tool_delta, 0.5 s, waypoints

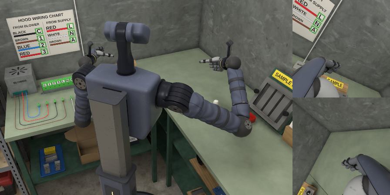R 311 736 1380, -78 30 54, 62 39 68, 96, tips 15 -12 123, 21 106 124, 4 106 125, -13 107 122, -28 104 102. L -260 740 1544, 77 27 57, 59 2 -81, 96, tips 15 12 123, 21 -106 124, 4 -106 125, -13 -107 122, -28 -104 102. Base. Camera 1911, -2 57 82, 100 3 0

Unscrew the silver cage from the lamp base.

R500500501 L500500499 B500500328
